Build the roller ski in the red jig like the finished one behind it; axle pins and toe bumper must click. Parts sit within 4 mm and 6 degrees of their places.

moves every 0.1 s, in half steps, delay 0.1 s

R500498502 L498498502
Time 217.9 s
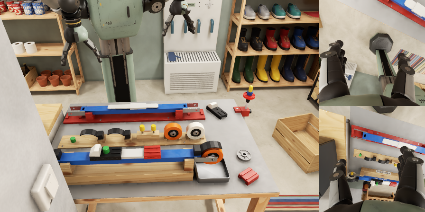C536 R415610483500600500594500533126t500425645i523574647m500574647r477574647e353529523 L522600543500600500405500467126t500576645i523426647m500426647r477426647e553521613

R498492502 L498494502
R498480502e504482498 L500480502e498482496
R498464504e504466498 L500462504e500464496
R500452504e504456498 L498452504e498454496
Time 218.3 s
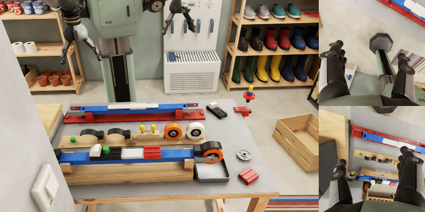C536 R415605483500600500594500534126t500425645i523574647m500574647r477574647e353525523 L522596542500600500405500467126t500576645i523426647m500426647r477426647e552517613

R500450504e506456500 L498450504e496454498
R500452502e506456500 L500452502e496456496
R498464502e502462496 L500464502e502462494
R498480502e500476492 L500482502e504474492
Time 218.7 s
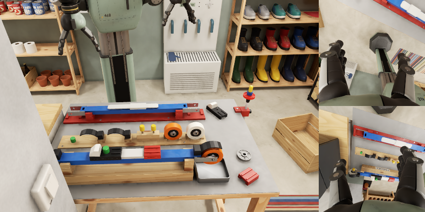C536 R415596483500600500594500533126t500425645i523574647m500574647r477574647e353516524 L522586543500600500405500467126t500576645i523426647m500426647r477426647e552507613

Re502492494
L498500502
R500498502
hold
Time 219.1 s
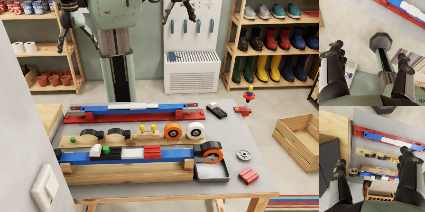C536 R415595483499600500594500533126t500425645i523574647m500574647r477574647e353515523 L522586543500600500405500467126t500576645i523426647m500426647r477426647e553506613

hold
L500498502
L504496502498498500500
L512492500496494502500
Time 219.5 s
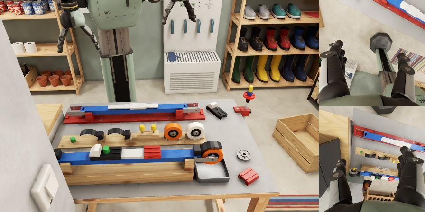C536 R415595483500600500594500533126t500425645i523574647m500574647r477574647e353515523 L523585543500600499406500467126t500576645i523426647m500426647r477426647e553506613

L520490501496492504500
L528486501494490504500
L536484501492486504500e509506526
L544482501490482506500e509506534
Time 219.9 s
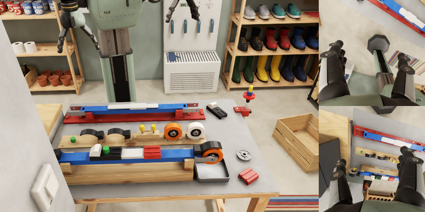C536 R415595483500600500594500533126t500425645i523574647m500574647r477574647e353515523 L529583542498600495409496459126t500576645i523426647m500426647r477426647e555508618

L550480501490480508500e513512538
L556480504488480510500e517518541
L564482506486478512500e521524547
L570482510486474514500e523530549
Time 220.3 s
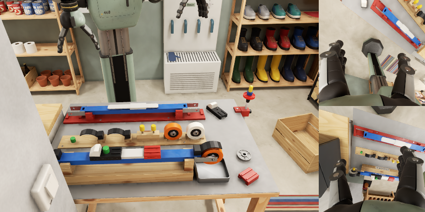C536 R415595483500600500594500533126t500425645i523574647m500574647r477574647e353515523 L542579542491598484417484446126t500576645i523426647m500426647r477426647e559512629

L574486514486474516500e523536549
L576492516484474516500e523542551
L579498518483472518500e525550551
L577506518483472522500e525558547
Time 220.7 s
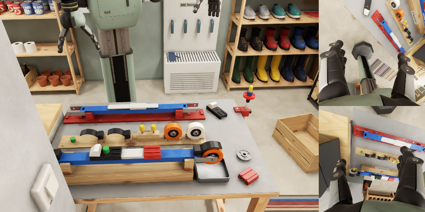C536 R415595483500600500594500533126t500425645i523574647m500574647r477574647e353514523 L559577544483594470433467434126t500576645i523426647m500426647r477426647e565522641

L577516518483472524500e525566543
L573526518485474524500e523570537
L568538516485474526500e523576529
L558550508487476528500e523584521
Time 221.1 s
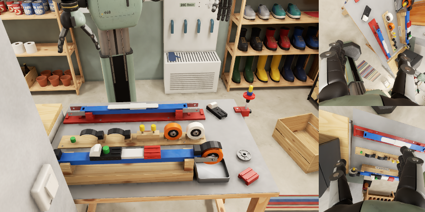C536 R416595483499600500594500533126t500425645i523574647m500574647r477574647e353515523 L576582548473585455456447427126t500576645i523426647m500426647r477426647e570539650

L548562499487480530500e524590507
L536572491489484530500e522592497
L523580479491488530500e521592483
L507586464493490530500e517590468
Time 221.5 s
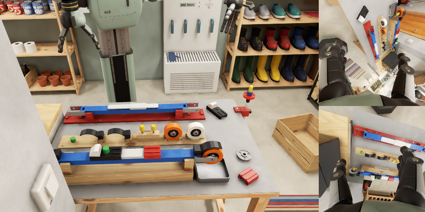C536 R416595484499600500594500533126t500425645i523574647m500574647r477574647e353515523 L585598545460573444480433428126t500576645i523426647m500426647r477426647e575559649

L489588452495494528500e513590456
L472586439497500526500e510586438
L456580427499504522500e508578422
L440578416501506520500e505568412
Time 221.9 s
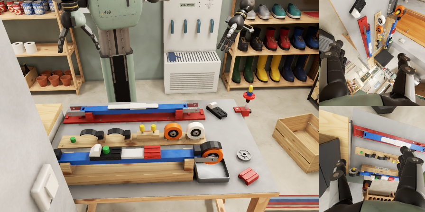C536 R416595484499600500594500533126t500425645i523574647m500574647r477574647e353515523 L581618532447562442495429429126t500576645i523426647m500426647r477426647e578578636

L429570410502510516500e499556404
L419560406504514512500e493544390
L415548405506516506500e487524386
L409538405506518500500e481510381
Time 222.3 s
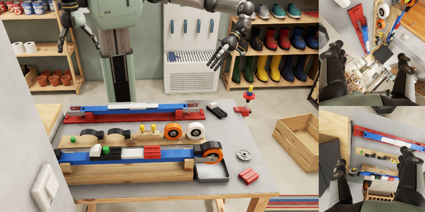C536 R416595483499600500594501533126t500425645i523574647m500574647r477574647e352515523 L565632512436557449495431428126t500576645i523426647m500426647r477426647e576587614

L405528407506520494500e476496379
L409518413506520488500e469484381
L418508422507520482500e463468385
L426500428507520478500e455456391
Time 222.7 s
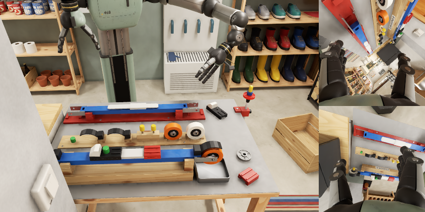C536 R415595483499600500594501533126t500425645i523574647m500574647r477574647e352514523 L545637492433564463479436426126t500576645i523426647m500426647r477426647e569584589

L440492434505518472500e453448399
L458488447505518468500e449438410
L479490467505518466500e452436427
L502494492503520466500e463444449
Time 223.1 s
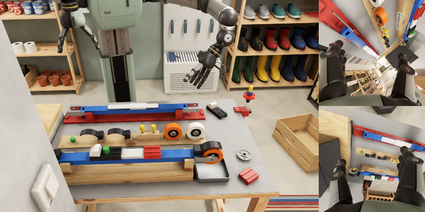C536 R415595483499600500594500533126t500425645i523574647m500574647r477574647e352515523 L536636480445579475455446429126t500576645i523426647m500426647r477426647e560571570

L522500511503520466500e473452467
L535500521505520468500e473454473
L543496525507520470500e477456475
L547492525507518470500e477460479
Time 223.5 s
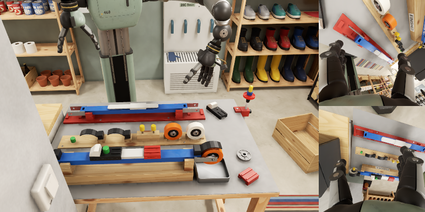C536 R415595483499600500594500533126t500425645i523574647m500574647r477574647e352515523 L544636483462591485433462436126t500576645i523426647m500426647r477426647e555561566

L547486523507516472500e477460481
L547484523507516474500e476462483
L547480521505514476500e478468485
L549476521505512478500e480472487
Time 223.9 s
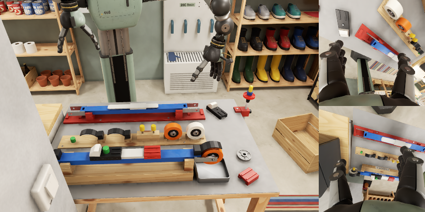C536 R415595483499600500594500533126t500425645i523574647m500574647r477574647e352515523 L555633487479598493420479443126t500576645i523426647m500426647r477426647e552552564

L545476521507508480500e478472487
L541476519505508482500
L536478517504508484500
L534478517504506486500
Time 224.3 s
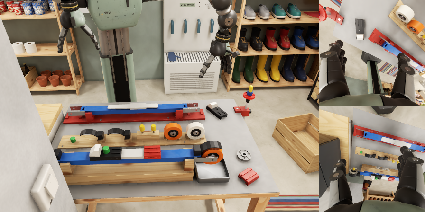C536 R415595483499600500594500533126t500425645i523574647m500574647r477574647e352515523 L565628491492600497415492448126t500576645i523426647m500426647r477426647e550546564

L528480515504504488500
L520484513502502490500
L514488510502502492500e488488494
L508492508
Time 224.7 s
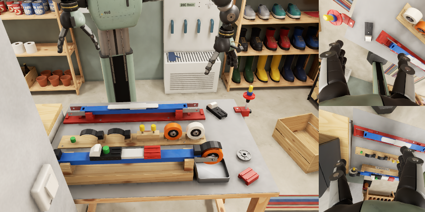C536 R415595483499600500594500533126t500425645i523574647m500574647r477574647e352514523 L570625493499600500413499450126t500576645i523426647m500426647r477426647e549543564

L502494504
hold
hold
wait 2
L498498506
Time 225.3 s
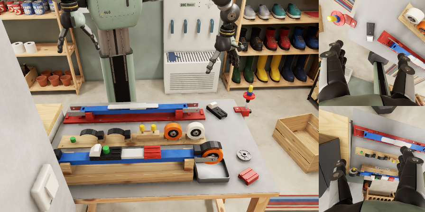C536 R415595483499600500594500533126t500425645i523574647m500574647r477574647e352514523 L571625493500600500413500450126t500576645i523426647m500426647r477426647e548542564

L498496508
hold
hold
L496500504
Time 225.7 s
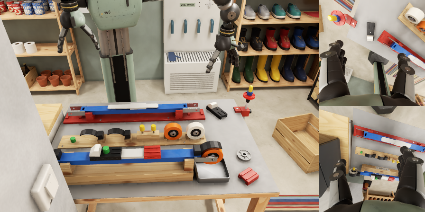C536 R415595483499600500594500533126t500425645i523574647m500574647r477574647e352514523 L571624494500600500413500450126t500576645i523426647m500426647r477426647e549542564

hold
Li500499500r500499500
Li500493497r500493497
Li500486493r500486493
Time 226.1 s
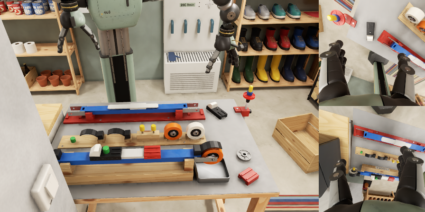C536 R415595483500600500594500533126t500425645i523574647m500574647r477574647e352514523 L570624494500600500413500450126t500576645i523424646m500426647r477424646e549542564

Li500482490r500482490
Li500480487r500480487
Li500485490r500485490
Li500491492r500491492
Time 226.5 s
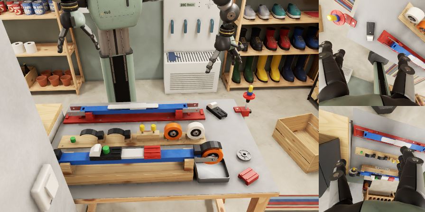C536 R415595483499600500594500533126t500425645i523574647m500574647r477574647e352514523 L570624494500600500413500450126t500576645i523401633m500426647r477401633e549542564

hold
Li500497498r500497498
R494494502 L498508506t500497500i500497497m500503500r500497497
R480484495e500486514 L498530506500498500500t500494500m500506500e502508498
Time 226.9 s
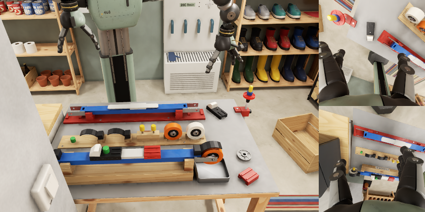C536 R415595483499600500594500534126t500425645i523574647m500574647r477574647e352514523 L570625494500600500413500450126t500575645i523399630m500427647r477399630e549542564

R468476491e497474526 L498558508500494500500t500491500m500509500
R464470491e497472528 L494584512500492500500t500490500m500510500
R464470491e499472528 L494604512498490500500t500490500m500510500
R464470489e503472528 L494612512498490500500t500492500m500510500
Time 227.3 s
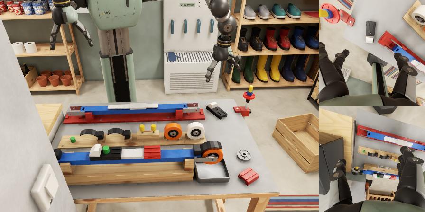C536 R408589481500600500594500533126t500425645i523574647m500574647r477574647e350508530 L570643495500600500416500446107t500564646i523398629m500439647r477398629e553550565

R464470489e503476526 L494612512498490500500t500494500m500511500
R462470491e501484518 L494610510498490500500t500494500m500511500
R464472491 L494596508498492498500t500494499m500511500
R466474491 L496568506t500493499m500510500
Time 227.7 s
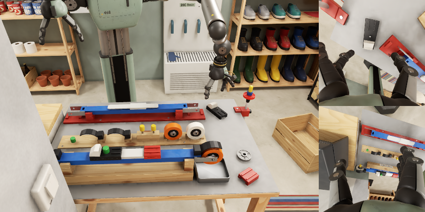C536 R400583478500600500594500534126t500425645i523574647m500574647r477574647e349504535 L569667497500600500420500440086t500556646i523398629m500452647r477398629e554563564

R470478493e508486512 L496540504500498500500t500492499m500504500
R484486498e510488508 L498522504t500491500m500504500
L500512502t500491500m500502500
Lt500495500i500501501m500513498r500501501
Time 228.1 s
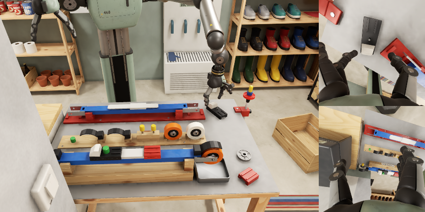C536 R396580477500600500594500534126t500425645i523574647m500574647r477574647e349502537 L569673497500600500421500439072t500547645i523398629m500458647r477398629e553567563

L498500502t500503500i500499500m500501500r500499500
Lt500501500
Lt500497500
hold
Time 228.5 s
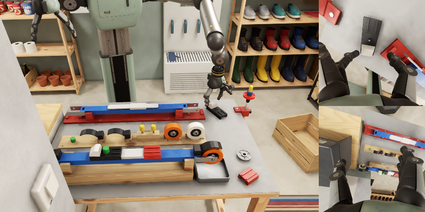C536 R396580477499600500594500533126t500425645i523574647m500574647r477574647e349502537 L569674497500600500421500439069t500547645i523398630m500460647r477398630e553568563

L500498504t500494500i500500499m500509499r500500499
Lt500480497i500502502m500531492r500502502
Lt500499500i500497497m500498500r500497497
R498498504 L500498502i500496496r500496496
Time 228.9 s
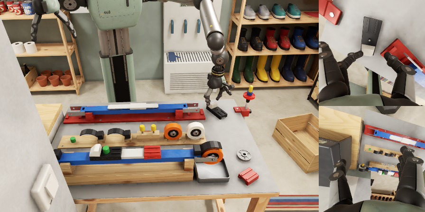C536 R396580477499600500594500533126t500425645i523574647m500574647r477574647e349502537 L569674497500600500421500439040t500535644i523400632m500477644r477400632e553568563

Li500496497m500482503r500496497
Li500497497r500497497
Li500498498r500498498
hold
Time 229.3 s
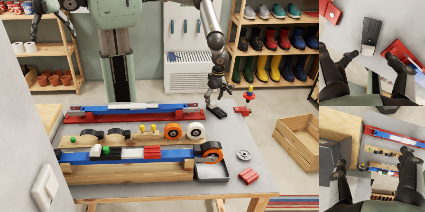C536 R396580477499600500594500533126t500425645i523574647m500574647r477574647e349502538 L569674497500600500421500439065t500542645i523397629m500459647r477397629e553568563

hold
L508508504498498500500
L520518509498496500500t500499500m500501500
L518534509t500496500m500504500
L506548504t500492500m500508500
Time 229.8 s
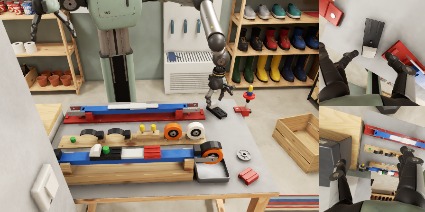C536 R396580477499600500594500533126t500425645i523574647m500574647r477574647e349502537 L572676498500600499422500438065t500542645i523397629m500460647r477397629e553571563

L498548502t500489500m500510500
L496542502500500500500t500497499m500504499
L498524502t500484497i500504503m500523494r500504503
L498508502t500498500i500500501m500502500r500500501
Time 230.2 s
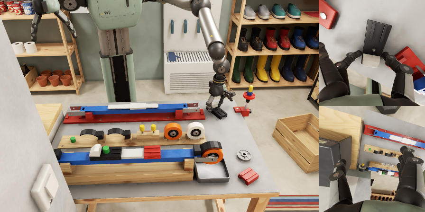C536 R396580477499600500594500533126t500425645i523574647m500574647r477574647e349502537 L572687498500600500422500438048t500534645i523397629m500469646r477397629e550577561

Lt500494499m500508499
Lt500477493i500503502m500532488r500503502
Lt500463484i500506505m500551471r500506505
Lt500460481i500506505m500554466r500506505
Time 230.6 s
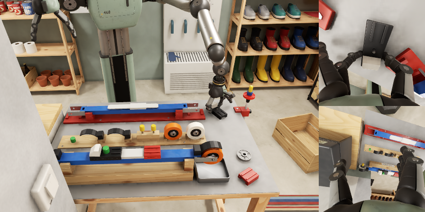C536 R396580477499600500594500533126t500425645i523574647m500574647r477574647e349502537 L572687498500600500422500438042t500532644i523401631m500472646r477401631e550578561

Lt500461483i500506505m500552469r500506505
Lt500465485i500507505m500550472r500507505
L500496504t500467487i500507504m500547476r500507504
L500478504t500469488i500507504m500546477r500507504
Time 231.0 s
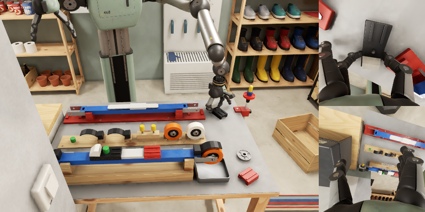C536 R396580477499600500594500533126t500425645i523574647m500574647r477574647e349502537 L572687498500600500422500438041t500530644i523408638m500472646r477408638e550577561

L500454504i500507504m500545478r500507504
L500426502t500470489i500507504m500544479r500507504
L500406504i500507503r500507503
L498394504i500506503r500506503
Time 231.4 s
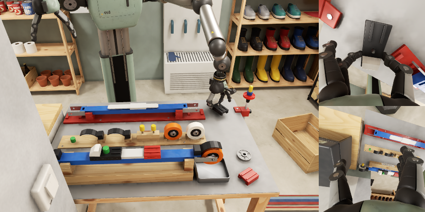C536 R396580477499600500594501533126t500425645i523574647m500574647r477574647e349502538 L572676498500600499422500438041t500530644i523417642m500471646r477417642e554567564

L500392504i500504502r500504502
L500394502
L500396502
L498412504
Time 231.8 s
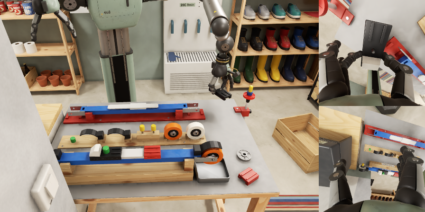C536 R396580477499600500594500533126t500425645i523574647m500574647r477574647e349502537 L572653498500600499422499437041t500530644i523422645m500471646r477422645e556554568

L500426504
L500456504t500471490m500543480
hold
hold
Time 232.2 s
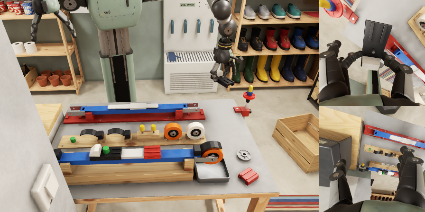C536 R396580477499600500594500533126t500425645i523574647m500574647r477574647e349502537 L572640498500600499422499438041t500530644i523422645m500471646r477422645e556549569

hold
hold
L498496504
B501501498
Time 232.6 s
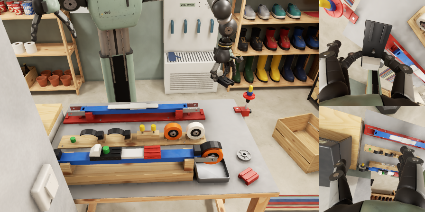C536 R396580477499600500594501533126t500425645i523574647m500574647r477574647e349502537 L572640498500600500422499438042t500531644i523422645m500471646r477422645e556549569

B503503492
B507507482
B511511470
B515514459
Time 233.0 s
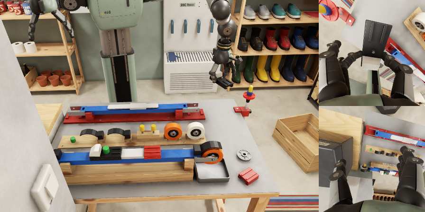C536 R392580478499600500596500529126t500425645i523574647m500574647r477574647e349502540 L569640489500600499419499442042t500531644i523422645m500471646r477422645e556549560

R502500500 B519518450
B522521443
B525523435
B527524429
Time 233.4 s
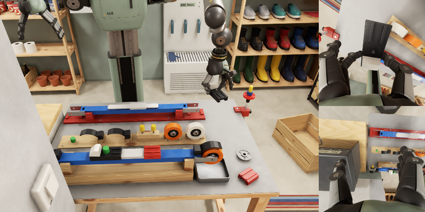C536 R379580480499600500599501512126t500425645i523574647m500574647r477574647e347502549 L555640461499600500410499457041t500531644i523422645m500471646r477422645e555549533

B528525426
B529526423
B530527422
B530527422
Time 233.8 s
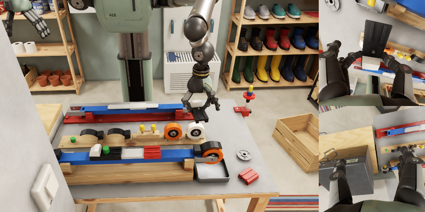C536 R362580486500600501599500488126t500425645i523574647m500574647r477574647e347502561 L529640428499600500402499479041t500531644i523422645m500471646r477422645e545549498

B528525425
B526524430
B525522435
B522520443
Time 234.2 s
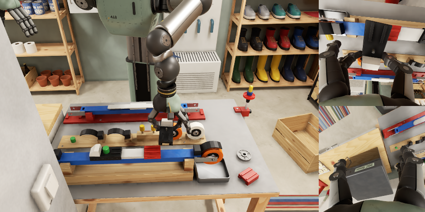C536 R348580496500600501594500467126t500425645i523574647m500574647r477574647e349502573 L498640402499600500400499500041t500531644i523422645m500471646r477422645e529549468

B518517451
B515515459
B511511470
B507507481
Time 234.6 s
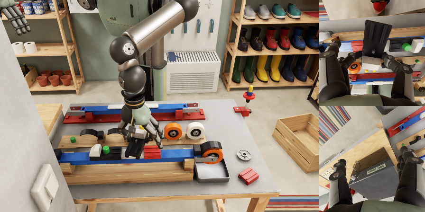C536 R341580503500600501589500455126t500425645i523574647m500574647r477574647e352502579 L478640391500600500401500513041t500531644i523422645m500471646r477422645e518549452

hold
hold
hold
hold
